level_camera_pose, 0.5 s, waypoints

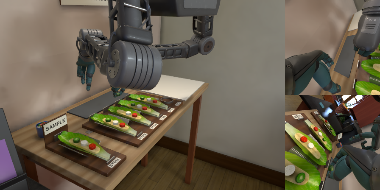R -108 380 968, -33 91 25, -61 -1 -79, 8, tips 15 29 124, 15 61 126, 6 44 67, -10 41 60. L -226 305 880, -13 99 -6, 37 0 -93, 70, tips 15 -4 124, 23 -89 125, 6 -89 125, -10 -40 66. Base. Camera 479, 1 37 93, 100 -2 0
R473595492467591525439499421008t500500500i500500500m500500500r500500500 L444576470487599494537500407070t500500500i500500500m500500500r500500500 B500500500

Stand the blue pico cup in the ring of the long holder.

R478595475464589528438499422000t501508498i501493498 L424580455495600495568500427070i500501500
